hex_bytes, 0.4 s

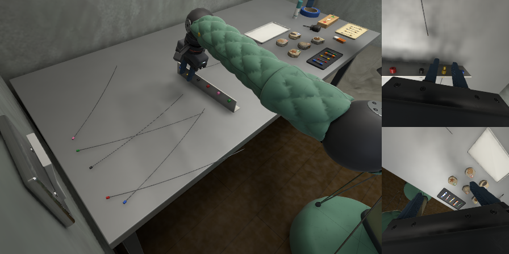R 435 282 939, 0 100 0, -5 0 100, 110. L 5 489 717, -17 97 19, -64 -26 72, 30. Camera 534, 3 73 68, 100 -5 0

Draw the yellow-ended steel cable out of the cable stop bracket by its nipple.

7FF8008008008008000008048008038097FF802FFF
